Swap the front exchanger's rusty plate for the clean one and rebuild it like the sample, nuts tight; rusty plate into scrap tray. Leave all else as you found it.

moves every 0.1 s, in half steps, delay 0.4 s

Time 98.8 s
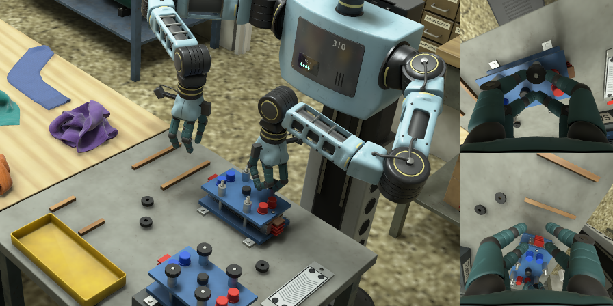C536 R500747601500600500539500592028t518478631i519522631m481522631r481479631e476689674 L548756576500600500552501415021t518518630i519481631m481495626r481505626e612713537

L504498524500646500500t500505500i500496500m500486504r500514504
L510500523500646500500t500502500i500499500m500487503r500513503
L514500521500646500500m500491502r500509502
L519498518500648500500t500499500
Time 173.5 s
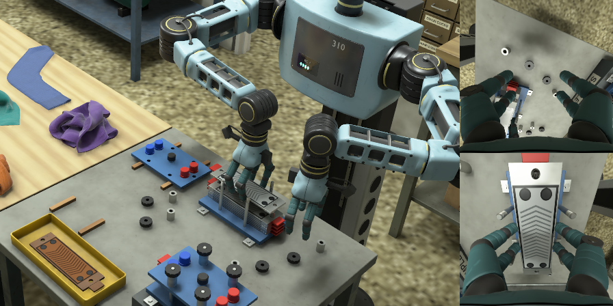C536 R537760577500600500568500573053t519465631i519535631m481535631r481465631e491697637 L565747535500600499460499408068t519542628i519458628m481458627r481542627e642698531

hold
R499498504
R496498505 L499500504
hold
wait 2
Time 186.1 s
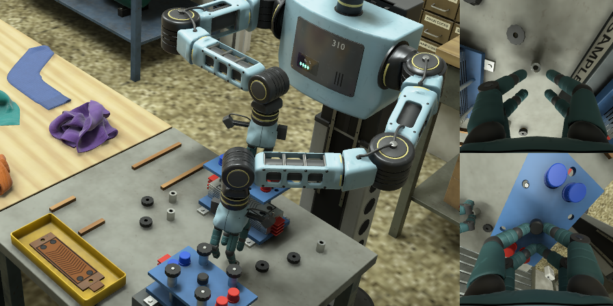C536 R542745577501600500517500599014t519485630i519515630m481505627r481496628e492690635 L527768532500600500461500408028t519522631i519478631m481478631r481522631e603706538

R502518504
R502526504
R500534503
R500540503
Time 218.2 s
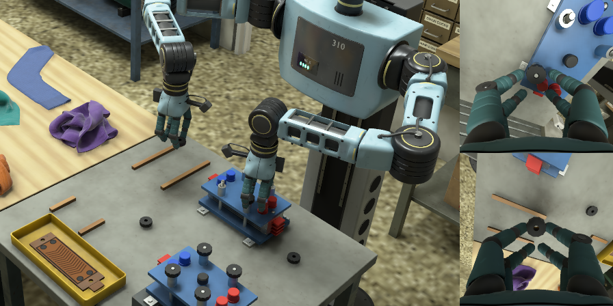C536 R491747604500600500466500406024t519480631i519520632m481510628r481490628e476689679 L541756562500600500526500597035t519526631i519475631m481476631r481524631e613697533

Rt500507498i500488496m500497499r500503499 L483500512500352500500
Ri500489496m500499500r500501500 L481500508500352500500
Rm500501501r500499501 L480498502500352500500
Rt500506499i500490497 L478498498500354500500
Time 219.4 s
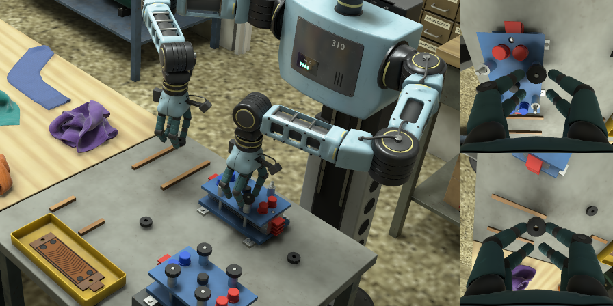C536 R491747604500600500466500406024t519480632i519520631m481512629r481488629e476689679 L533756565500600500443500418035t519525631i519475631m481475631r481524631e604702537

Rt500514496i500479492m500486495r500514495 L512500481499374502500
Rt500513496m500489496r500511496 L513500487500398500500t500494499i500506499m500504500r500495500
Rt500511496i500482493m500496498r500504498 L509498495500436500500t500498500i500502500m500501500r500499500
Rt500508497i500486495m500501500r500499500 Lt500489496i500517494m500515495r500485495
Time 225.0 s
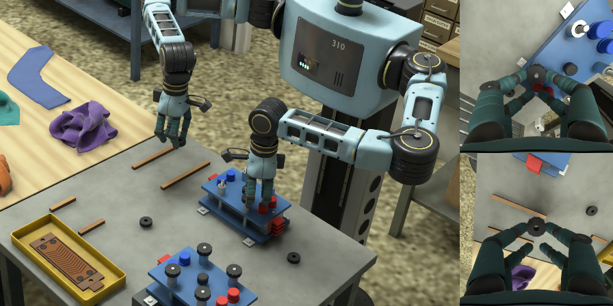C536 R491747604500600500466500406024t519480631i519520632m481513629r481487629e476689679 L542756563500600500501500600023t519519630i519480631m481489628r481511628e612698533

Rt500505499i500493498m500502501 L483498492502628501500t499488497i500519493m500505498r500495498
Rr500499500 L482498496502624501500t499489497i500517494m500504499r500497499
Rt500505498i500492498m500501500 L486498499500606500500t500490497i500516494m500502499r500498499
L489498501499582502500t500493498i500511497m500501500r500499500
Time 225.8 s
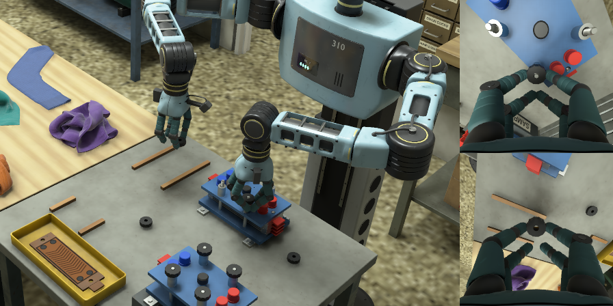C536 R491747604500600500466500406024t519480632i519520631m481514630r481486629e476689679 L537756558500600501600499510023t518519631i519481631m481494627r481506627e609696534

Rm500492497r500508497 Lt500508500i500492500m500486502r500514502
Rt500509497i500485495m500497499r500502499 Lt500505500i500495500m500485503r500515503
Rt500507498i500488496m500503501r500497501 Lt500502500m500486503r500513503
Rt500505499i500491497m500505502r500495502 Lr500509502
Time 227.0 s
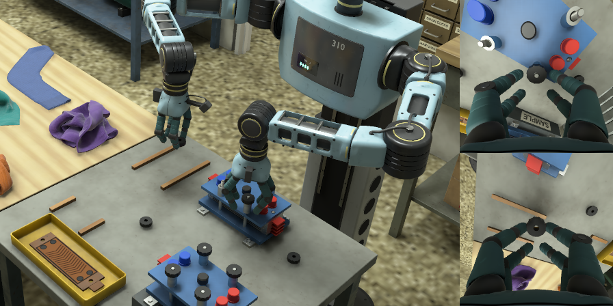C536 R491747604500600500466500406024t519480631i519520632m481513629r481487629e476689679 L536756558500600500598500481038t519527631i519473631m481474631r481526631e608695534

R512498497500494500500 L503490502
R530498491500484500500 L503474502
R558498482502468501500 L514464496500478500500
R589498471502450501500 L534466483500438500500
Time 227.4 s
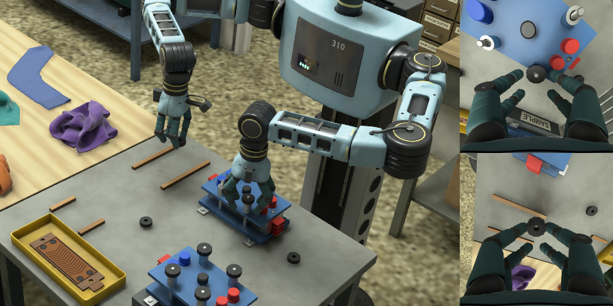C536 R491747604500600500466500406024t519480631i519520632m481513629r481486630e476689679 L536756558500600500598500481038t519527631i519473631m481473631r481527631e609695534

R614498462500436500500 L553476475500402500500
R627498458500428500500 L565486469500384500500
R630502457498428499500 L568492472500380500500
R629506459498428499500 L565496475500378500500e567492489
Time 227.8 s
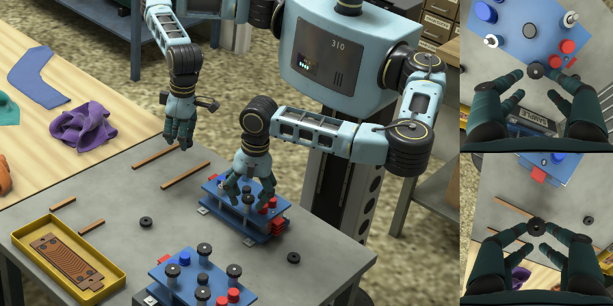C536 R497747602500600500478500403024t519480631i519520632m481512629r481487629e476689677 L537752558500600500599500488038t519527631i519473631m481473631r481527631e609694534

R614512465500436497500e532500411 L562498480500378500500
R587518474501450498500e528502428 L558500482500376500500
R552518485500470500500t500505499i500491497m500501500r500499500 L555502485501376498500
R525512494498484499500 L551506487501378498500
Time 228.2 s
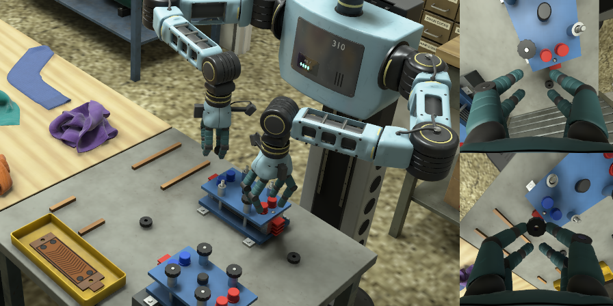C536 R518747595499600500520500402024t519480631i519520632m481512629r481488629e478689662 L548749552500600500585500553038t519527631i519473631m481473631r481527631e620693531

L546512490501378498500
L540520491498378499500
Ri500491497m500499500r500501500 L532528492498376499500
Rt500506498i500490497 L525536494500378500500
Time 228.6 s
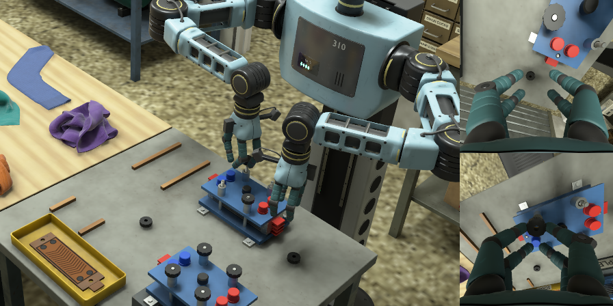C536 R532750590499600501546501411024t519480631i519520632m481512629r481487629e483690648 L558750549499600500526500597038t519527631i519473631m481473631r481527631e631692530

L517542495500378500500
L508548499500378500500
Ri500491497 L500552500500376500500
L494554501500376500500
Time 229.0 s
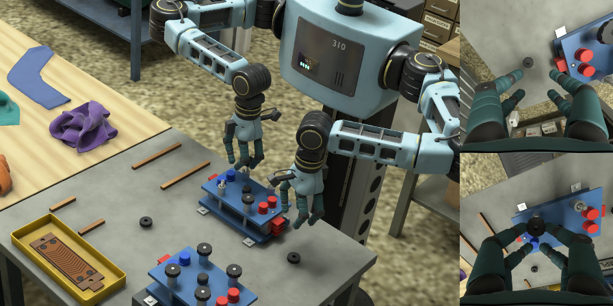C536 R533751590500600500548500412024t519480631i519520631m481512629r481487629e483690648 L565754547500600500453500588038t519527631i519473631m481473631r481527631e639694531

L490552500500384500500
L488548499500394500500e482520501
L490538500500420500500e484514500
L494522501500454500500
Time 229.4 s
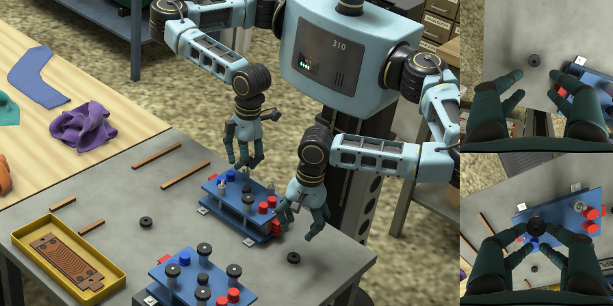C536 R533751590500600500548500412024t519480631i519520631m481512629r481488629e483690648 L566762546500600500406500533038t519527631i519473631m481473631r481527631e641697531

hold
hold
hold
hold
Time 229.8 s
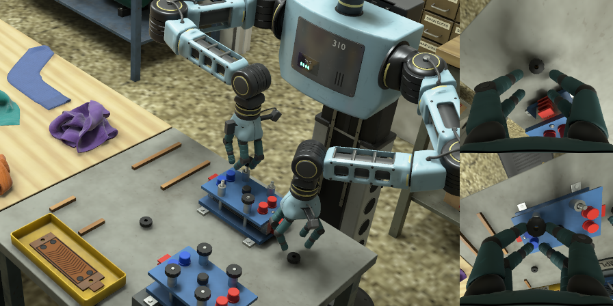C536 R533751590500600500548500412024t519480631i519520631m481512629r481488629e483690648 L564770545500600500403500475038t519527631i519473631m481473631r481527631e638701532

L500498503
R500500503 L499498504
R499500504 L499496504
hold
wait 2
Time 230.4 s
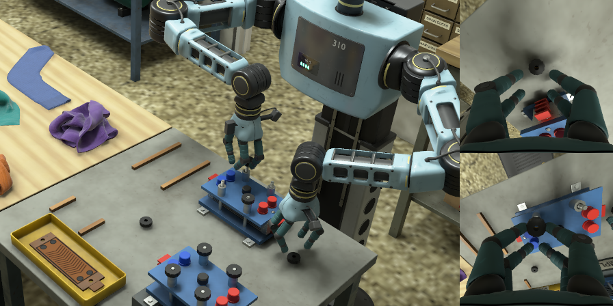C536 R533751590500600500548500412024t519480631i519520631m481512629r481488629e483690648 L564771546500600500404500471038t519527631i519473631m481473631r481527631e638702532

R500508500500494500500 L500510503
R500516500500488500500 L500522503498498499500
R501522498500484500500 L502534501
R500522500 L500538500
R499516504499516502500i500489497r500501500 L502536501
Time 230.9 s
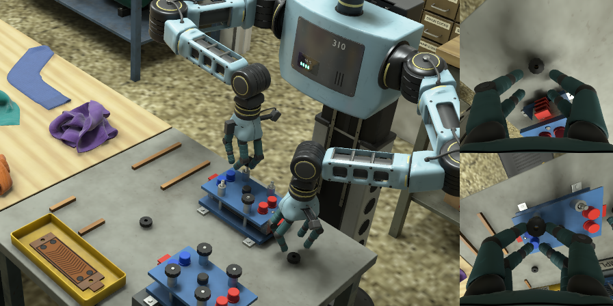C536 R533751590500600500548500412024t519480631i519520631m481512629r481488629e483690648 L564771546500600500404500471038t519527631i519473631m481473631r481527631e638702532

R497508510499552502500m500499500 L500528503t500495500i500505500m500505500r500496500
R496502518500594500500
R495500522500624500500 Lt500495500i500505500r500496500
R500500526500640500500 L500500503t500495500i500505500m500505500r500496500
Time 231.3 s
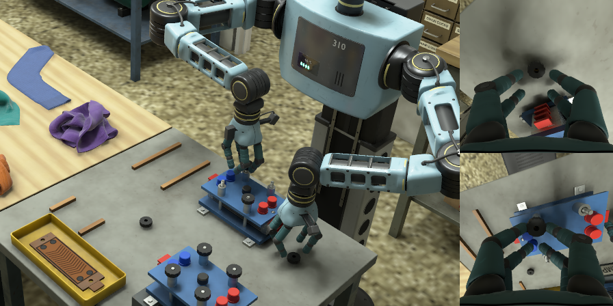C536 R533754589500600500554500416024t519480631i519520631m481512629r481488629e484692648 L563776546500600500405500470038t519527631i519473631m481473631r481527631e637704532

R505500527500646500500i500490497m500501500r500499500 Lt500496500i500505500m500505500r500496500
R509500525500646500500t500505499i500491497m500502500 Lr500496500
R514500521500648500500r500498500 Lt500495499i500508498m500506499r500494499
R518500516500648500500r500499500 Lt500485494i500522491m500519492r500481492
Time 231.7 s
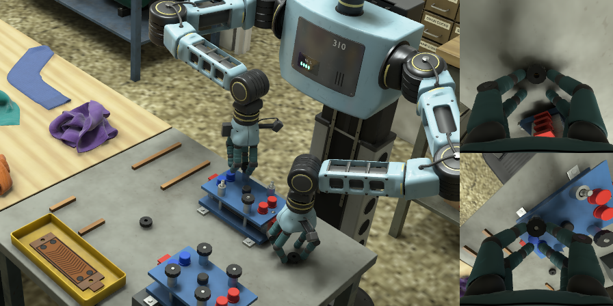C536 R532755592500600500510500401024t519480631i519520631m481511629r481489629e483693649 L563779546500600500405500470030t519522631i519477631m481477631r481524631e636705532

R520500513500648500500m500499500 L500498503t500477490i500533483m500530484r500471485
R524500509500648500500t500507498i500489497m500498499r500502499 L500486503t500482492i500528487m500520489r500480490
R523500503500648500500t500508498i500488497m500497499r500503499e507504485 L500470503t500487495i500523490m500506497r500494498
R522500497500648500500e510504480 L499448502t500490496i500518493m500501500r500499500
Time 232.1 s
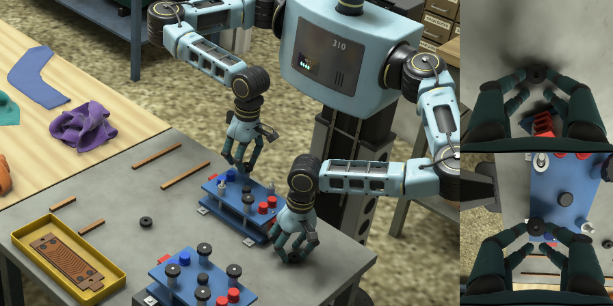C536 R533755595500600500438500421024t519480631i519520631m481512629r481488629e482695652 L564779546500600500405500470025t519520631i519479632m481481631r481520631e636705532

R521500493500646500500i500489497 L499434502500494500500t500492497i500516494m500499501r500501501
R519500489500648500500t500507498i500490497m500501500r500499500 L494434498500466500500t500492498i500514495m500498501r500502501
R515502484500648500500t500506498i500492497m500502501r500498501 L491444495500430500500t500493498i500513495m500497501r500503501
R510502480500648500500t500505499i500493498m500503501r500497501 L486454492500402500500e490486497
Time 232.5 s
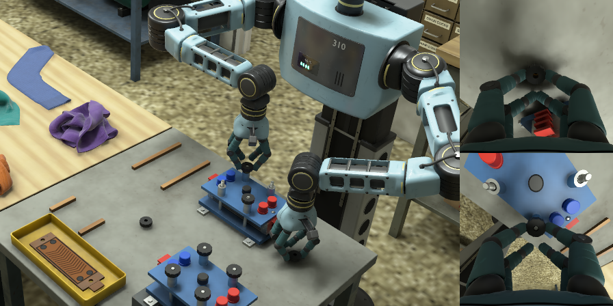C536 R537755597500600500401500511023t518480631i519519631m481511629r481488629e483697650 L564778546500600500405500470022t519518630i519480631m481495625r481506626e636705532

R506500479500648500500m500503501r500497501 L486456489500390500500i500512496e487486497
R500500480500648500500 L488456486500384500500
R496500479500648500500i500491497m500501500r500499500 L490456484500382500500t500491497i500515495m500502499r500498499
R489500481500646500500 L495456481501382498500t500490497m500503499r500497499
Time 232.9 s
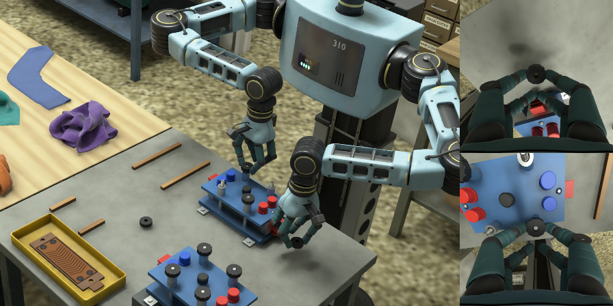C536 R541755595500600500446500584024t518480631i519519631m481511628r481489629e485698647 L563767545500600500411500453023t519519631i519480631m481493627r481509627e637701531

R485500483500646500500t501506498m500499500r500501500 L496456479500382500500i500516494
R481500488500646500500 L500456477500382500500
R479500491499648502500i500490497r500502500 L504458475498384499500t500491497i500515495m500501500r500499500
R477500497499648502500m500499500 L507460472501390498500i500514495m500499500r500501500e508484499
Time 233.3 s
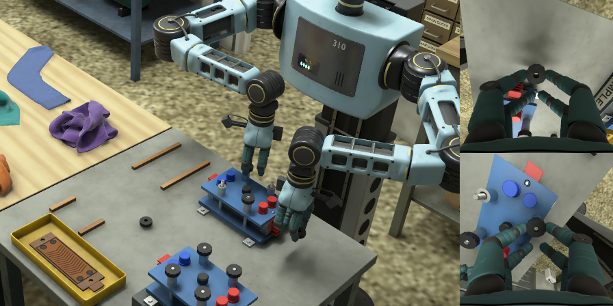C536 R541755591500600500521500598024t518480631i519520632m481513629r481487629e487701644 L561760543500600500453500412023t519519631i519480631m481491627r481510627e636699531

R476500501499644502500 L508466473501400498500
R479500507500626500500t500505499 L505478484500432500500t500492498i500513496r500502501
R484500508500596500500t500503499i500493498r500499500 Lr500501501
R493500505500534500500t500501500i500498500r500499500 Lt500491497i500514495r500499500
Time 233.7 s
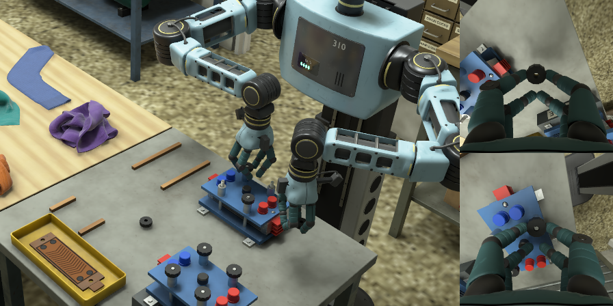C536 R538755588500600500594500535024t519481631i519520631m481512629r481487629e487703644 L560752538500600500531500405023t519519631i519480631m481493627r481508627e636698531

R504498501500472500500t500499500i500501500m500501500
R514498498500414500500t500497500i500503500m500504500r500497500
R520500500500378500500t500495499i500505499m500506500r500495500 Lt500492497i500513495r500501500
R525500504498360499500t500494500i500505499m500510501r500490501
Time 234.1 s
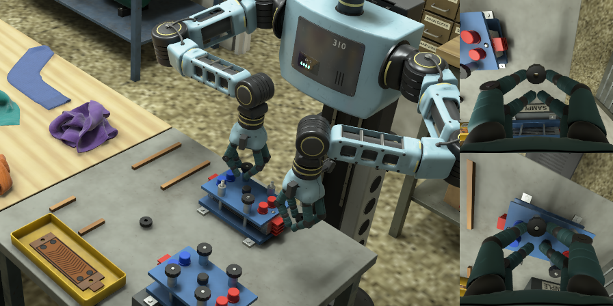C536 R535755588500600500591500459024t519481631i519520631m481512629r481488629e486705647 L561747534500600501570500429023t519519631i519480631m481493627r481509627e638696531

R524498509498354499500t500497500i500502499m500509501r500491501
R522498515498352499500m500507502r500492502 Lt500491498i500515495m500501500r500499500
R518498519500352500500i500499500m500505501r500495501 Lt500489496i500518493m500504498r500496498
R514500521500352500500m500503501 Lt500488496i500519493m500505498r500494498
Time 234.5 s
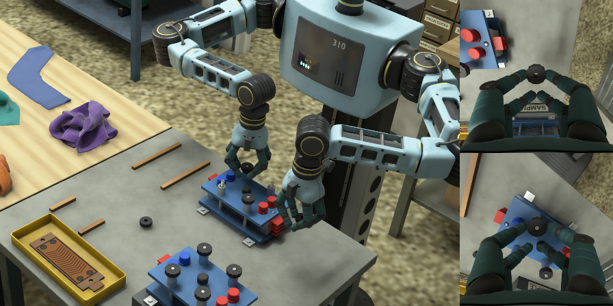C536 R536755587500600500600500494030t519478631i519524632m481514629r481486629e487704645 L561747534500600500571500429023t519519631i519480631m481492627r481509627e638696531

R510498523500354500500 Lt500489496i500518493m500503498r500496498
R504500524500354500500 L502498501t500490497i500517494m500501500r500498500
R500498526500354500500
R495498526500352500500 Lt500491497i500516494m500500501r500501500
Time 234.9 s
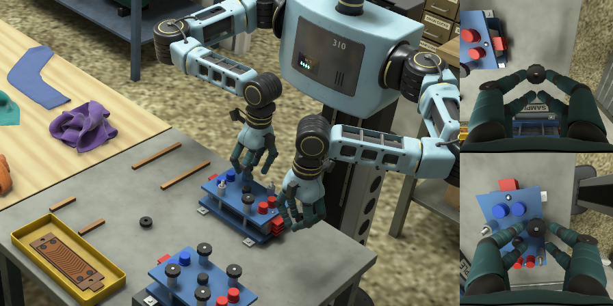C536 R540755589500600500568500574035t519475631i519526631m481523631r481476631e487702644 L561747534500600500571500429023t519519631i519480631m481493626r481509627e638696531

R490500525500352500500 Li500515495
R484500520500352500500 Lt500492497i500514495m500499500r500501500
R480500515500354500500 Lt500492498
R479498511500354500500 Lr500501501
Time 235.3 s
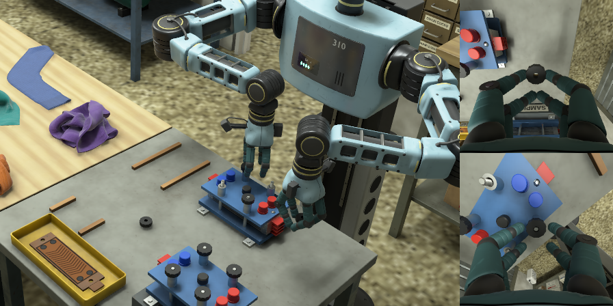C536 R541755593500600500485500599035t519475631i519525631m481525631r481475631e486700645 L562747534500600500571500429023t519519630i519480631m481494626r481508627e638696531

R479500507501352498500 Lt500491498i500515495m500501500r500499500
R479498501501352498500 Lt500490497
R478500495500352500500 Lt500491497
R479498491500354500500 Lt500492497i500513495m500499500r500501500
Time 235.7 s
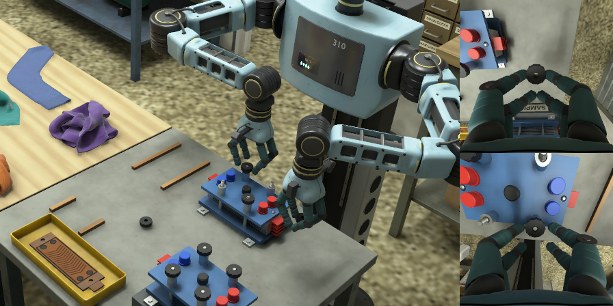C536 R539755596500600500420500559035t519475631i519525631m481525631r481475631e484698649 L562747534500600500571500429023t519519630i519480631m481493627r481509627e638696531

R481500488500354500500 Lt500493498i500512497m500497501r500502501
R487498484500352500500 Lt500494498i500511497m500496501r500503501
R491500483500352500500 Lt500493498m500498501
R496500479500352500500 Li500512496r500501500
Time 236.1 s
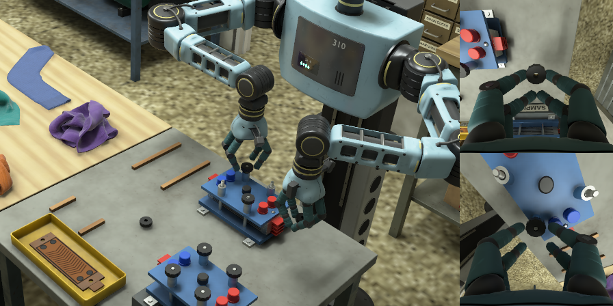C536 R535755596500600501407500464035t519475631i519525631m481525631r481475631e482696651 L562747534500600500571500429023t519519631i519480631m481493627r481508627e638696531

R500500480500356500500t500505500i500495500m500495500r500505500 Li500514495m500501499r500499499
R505498484498374499500 Lt500492497m500502499r500498499
R507498488498400499500t500505500m500495500
R505498494500438500500t500502500m500499500r500501500 Lt500491497i500515495m500503499r500497499
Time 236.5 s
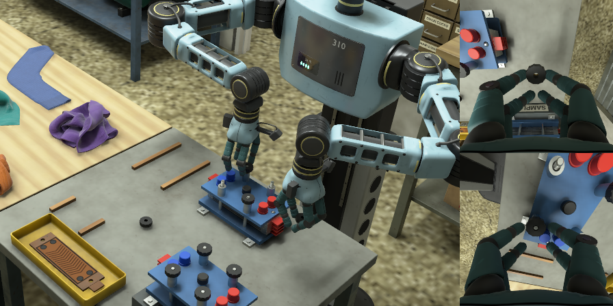C536 R532755593500600500470500405035t519475631i519525631m481525631r481475631e482694651 L562747534500600500571500429023t519519631i519480631m481490628r481511628e638696531

Rt500511496i500483494m500483494r500517494 Lt500490497i500517494m500503499r500497499
Rt500521491i500468484m500469484r500532484 Lm500503499r500497499
Rt500525487i500462477m500464478r500536478
Rt500521490i500467482m500480488r500520488 Lt500491497i500516494m500501499r500499499
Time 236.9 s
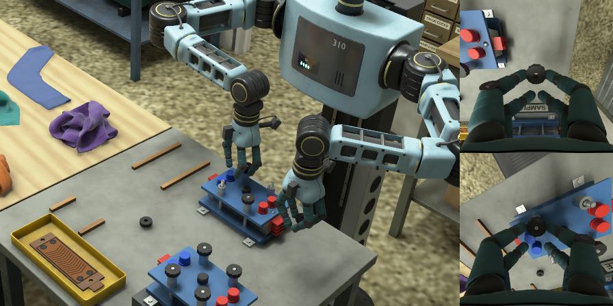C536 R533755590500600500545500411027t519479631i519522631m481520631r481479631e483694648 L562747534500600500571500429023t519519631i519480631m481492627r481510627e638696531

R500498503498504499500t499519493i500471487m500487494r500513494 Li500515495m500499500r500501500
R498498506500528500500t499516494i500474489m500489495r500511495e498492503 Li500514495
R497498510500558500500t500515495i500475490m500490496r500509496 Lt500492498
R498498516500596500500t500514495i500477491m500492496r500508496 Lt500491497i500516494m500501500r500499500
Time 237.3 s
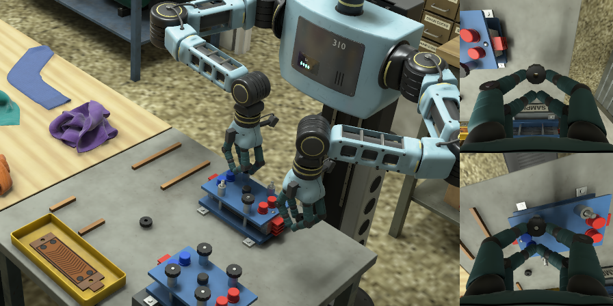C536 R533755589500600500557500418022t519481630i519519630m481505626r481495626e484693647 L562747534500600500571500429023t519519630i519480631m481493627r481508627e638696531

R498498522500622500500t500513496i500480492m500494497r500506497
R501500524500638500500t500512497i500482494m500496499r500504499 Lt500490497
R506500525500646500500t500510497i500484494m500498499r500502499
R510498523500648500500i500486495m500499500r500501500 Lt500491497
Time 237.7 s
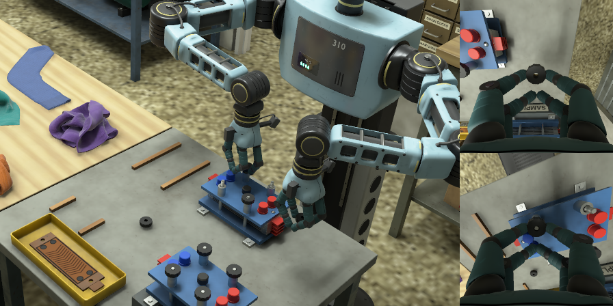C536 R533755590500600500549500413022t518482630i519520631m481506626r481494626e483693648 L562747534500600500571500429023t519519630i519480631m481493626r481509627e638696531

R514500521500648500500t500508498i500488497m500501501r500499501
R518500516500648500500t500507498i500490497m500503501r500497501 Li500514495m500499500r500501500
R521500512500648500500t500506498i500491497m500504501r500496501
R522500507500648500500t500505499i500493498m500505501r500495501
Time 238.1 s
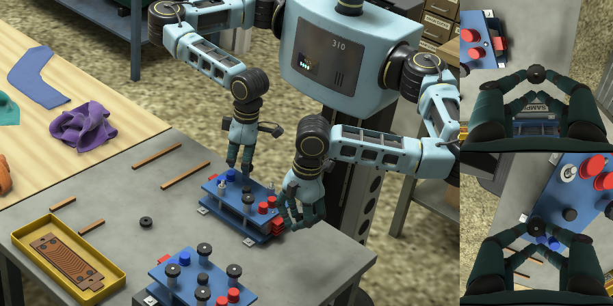C536 R533755594500600500468500405023t518481631i519519631m481506627r481494627e482694651 L561747534500600500571500429023t519519631i519480631m481493627r481508627e638696531

R523500503500648500500t501504499i499494498m500504501r500495501
R522500497500648500500t501506498i499491497m500501500r500499500e508506483 Li500516494m500502499r500499499
R522500492500648500500t501508497i499489496m500497499r500503499 Lt500490497r500498499
R520500488500648500500t500510497i499486495m500494498r500507498 Li500517494m500503499r500497499
